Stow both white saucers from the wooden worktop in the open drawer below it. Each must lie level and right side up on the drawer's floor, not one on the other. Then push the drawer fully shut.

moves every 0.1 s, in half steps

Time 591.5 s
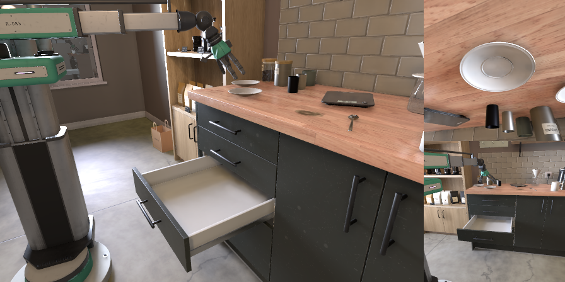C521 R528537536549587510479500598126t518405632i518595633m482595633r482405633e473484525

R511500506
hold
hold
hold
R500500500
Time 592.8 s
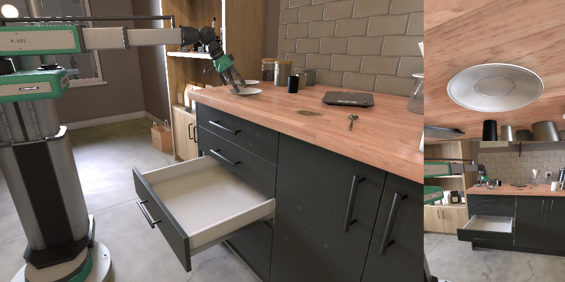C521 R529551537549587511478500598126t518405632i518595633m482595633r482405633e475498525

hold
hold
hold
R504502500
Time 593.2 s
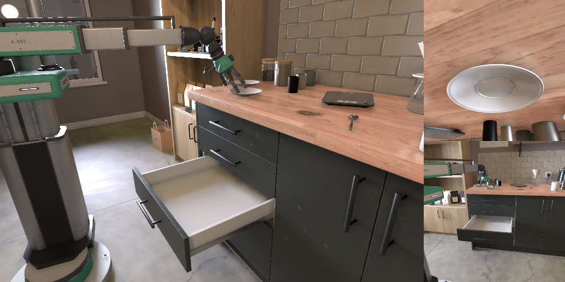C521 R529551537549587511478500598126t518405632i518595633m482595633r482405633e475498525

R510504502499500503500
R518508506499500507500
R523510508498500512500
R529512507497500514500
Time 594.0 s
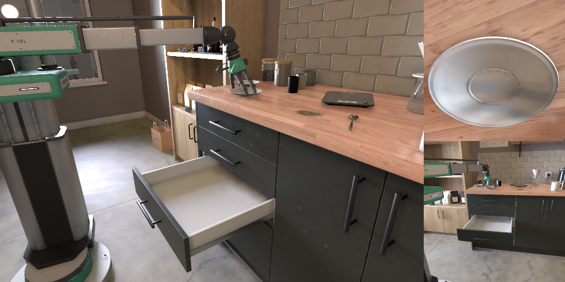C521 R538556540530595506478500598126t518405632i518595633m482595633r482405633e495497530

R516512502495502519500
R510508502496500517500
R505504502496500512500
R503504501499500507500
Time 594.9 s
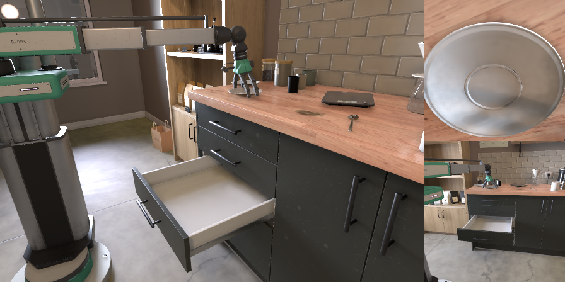C521 R541558540516599503479500598126t518405632i518595633m482595633r482405633e507498532

Rt500512509i500488508m500488508r500512508
Rt500512509
Rt500512507i500490506m500490506r500510506
Rt500510506i500487507m500487507r500513507
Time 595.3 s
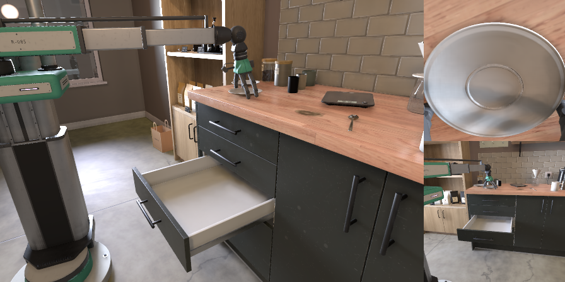C521 R541558540516599503479500598126t518418642i518584641m482582642r482418642e507498532

Rt500504503i500499501m500488506r500512506
Rt500499499i500497501m500499500r500501501
Rt500505501i500488505m500491503r500510504
Rt500512504i500477508m500481506r500520506
Rt500517506i500472509m500475508r500528508
hold
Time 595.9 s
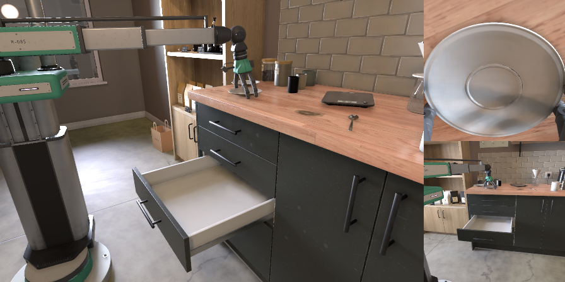C521 R541558540516599503479500598126t518420642i518580642m482578643r482420643e507498533

hold
R500496500i500475508
R500484500e500482500
R500468500e502468499
R500462500e502464499
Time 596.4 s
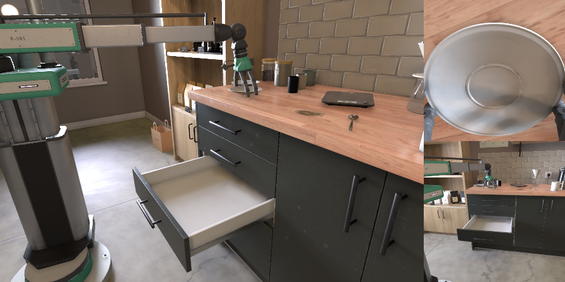C521 R541556540516599503479500598126t519421643i518580642m482578643r482420643e506494532

R500472500e502472499
hold
hold
hold
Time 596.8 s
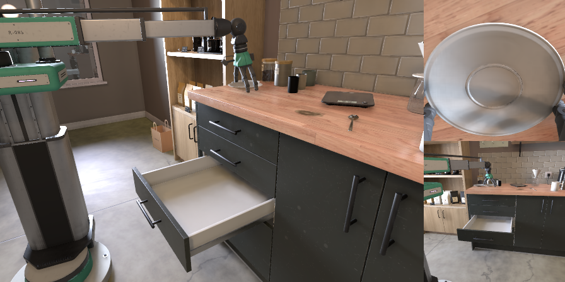C521 R541551540516599503479500598126t519421643i518580642m482578643r482420643e506491532

hold
R490498498
R478498494
R460500487
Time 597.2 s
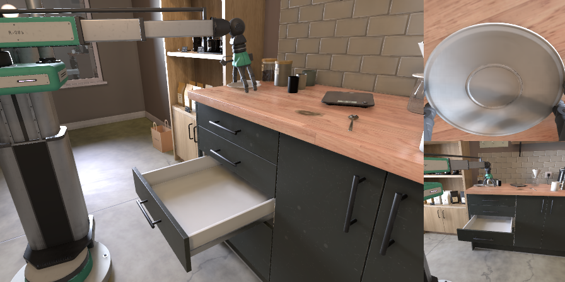C521 R539551540516599503479500598126t519421643i518580642m482578643r482420643e504490532

R442500481
R422500474501502502500
R408500471
R401500470500502500500
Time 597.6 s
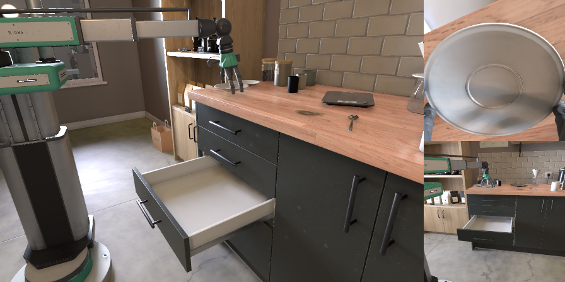C521 R522551534515599504480500598126t519421643i518580642m482578643r482420643e488491527

R400500468
R402500468
R402500468500502500500
R400500468
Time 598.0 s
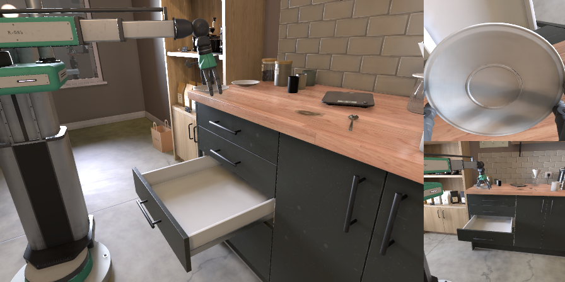C521 R500551527516599503481500598126t519421643i518580642m482578643r482420643e466491520

R400500468
R403500469498502501500
R407500470
R417500474
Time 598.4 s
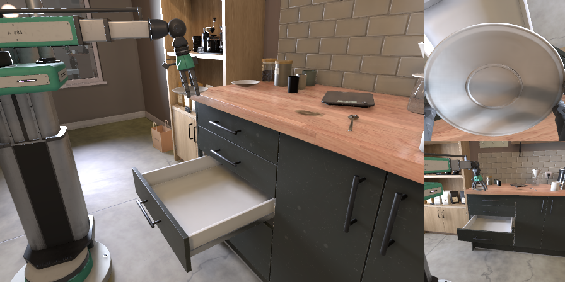C521 R478551520516599503482500598126t519421643i518580642m482578643r482420643e444491514

R434500478501502502500
R455500486
R473500492
R488500496
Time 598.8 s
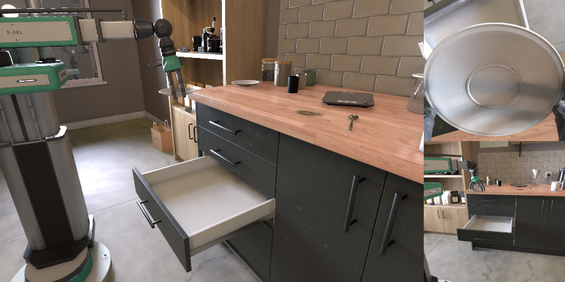C521 R467551517516599503483500599126t519421643i518580642m482578643r482420643e433491510

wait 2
Rt499515505m501478507r501527508
hold
R500502500
R500506500
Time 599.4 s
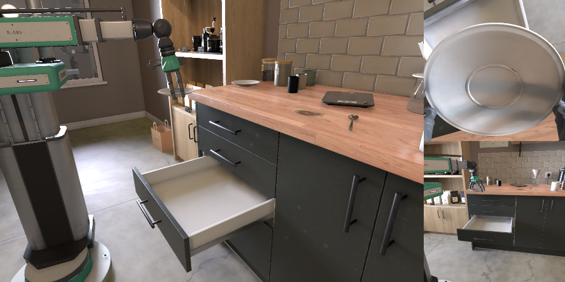C521 R467551516516599503483500599126t518421643i518580642m482578643r482420643e433491510

R500512500e498514501
R500518500e498520501
R500526500e498528501
R500532500e498534501
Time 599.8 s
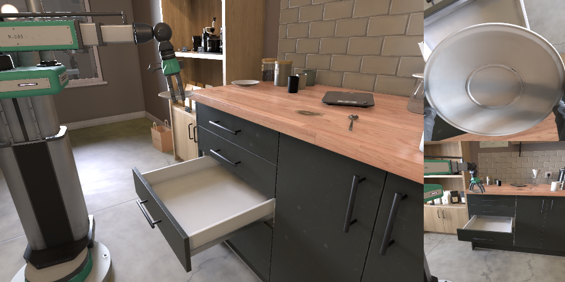C521 R467555516516599503483500599126t518421643i518580642m482578643r482420643e433495510

R500538500e500538500
R500544500e500540500
R500550500e500544500
R500554500e503544501
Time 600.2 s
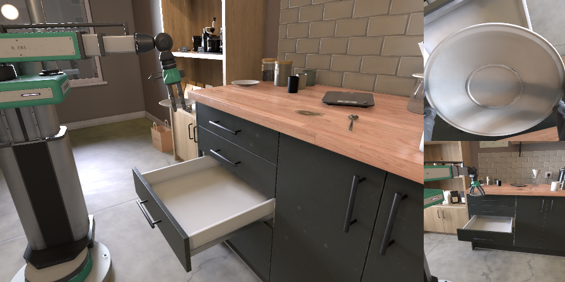C521 R467565516515599503483500599126t518421643i518580642m482578643r482420643e433504510

R500556500e503542501
R500556500e500542500
R500554500e498542501
R498554501e498542501
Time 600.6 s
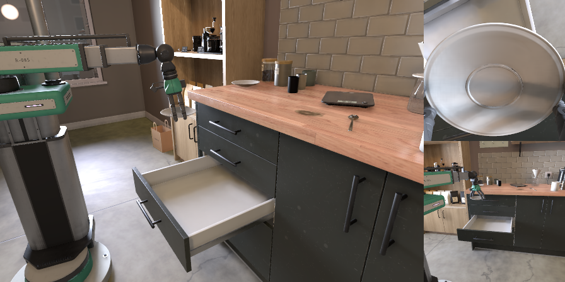C521 R467575516515599503483500599126t518421643i518580642m482578643r482420643e433514511

R498554501e498542501
R500556500e500542500
R500556500e502542499
R500556500e500542500
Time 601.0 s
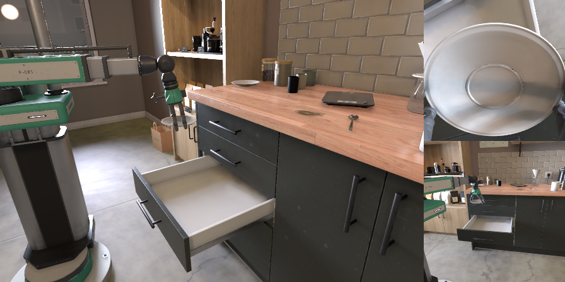C521 R467585517515599503483500599126t518421643i518580642m482578643r482420643e433524511

R500556500e500542500
R500556500e500542500
R500554500e500542500
R500554500e500542500
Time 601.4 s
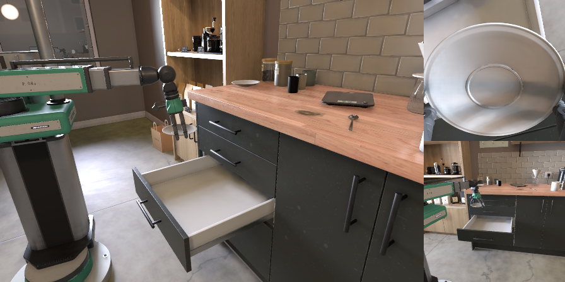C521 R467595517515599503483500599126t518421643i518580642m482578643r482420643e433534511

R500554500e500542500
R500556500e500542500
R500552500e500542500
R500554500e500542500
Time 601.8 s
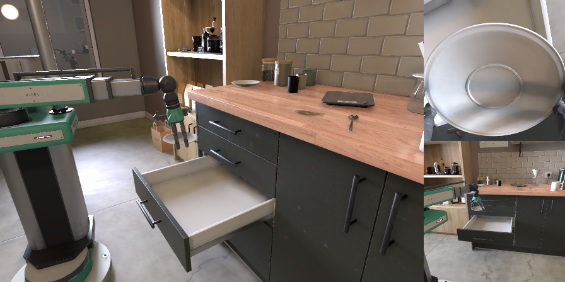C521 R467603517515599503483500599126t518421643i518580642m482578643r482420643e433544511

R500554500m501479507e500542500
R500554500e500542500
R500554500e500542500
R500554500e500542500
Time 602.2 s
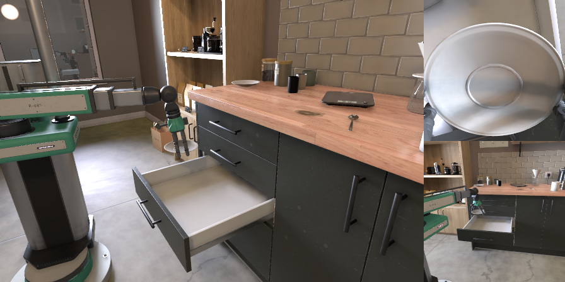C521 R467613517515599503483500599126t518421643i518581642m482579643r482421643e433554511

R500552500e498542501
R500554500e500542500
R500554500e500542500
R500554500e500542500
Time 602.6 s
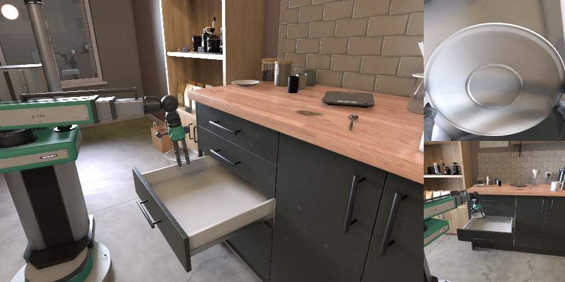C521 R467625517515599503483500599126t518421643i518581642m482579643r482421643e433564511

R498554501e498542501
R498556501e500542500
R500552500e500542500
R500554500e500542500
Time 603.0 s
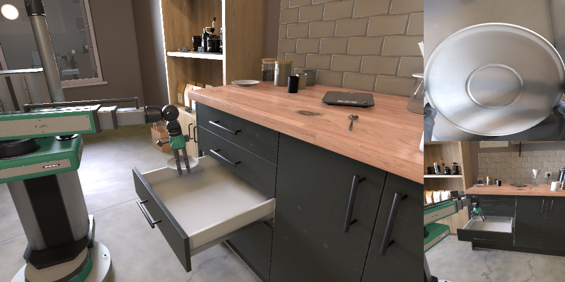C521 R467635517515599503483500599126t518421643i518581642m482579643r482421643e433574511

R499554498e500542500
R500554500e500542500
R500550500e500542500
R500544500e497542499
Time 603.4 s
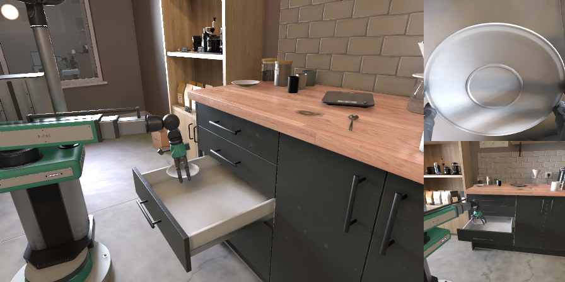C521 R467643517515599503483500599126t518421643i518581642m482579643r482421643e433584511

R500536500e496538500
R500526500t500516506e498526501
R500516500e498518501
R500508500e500510500
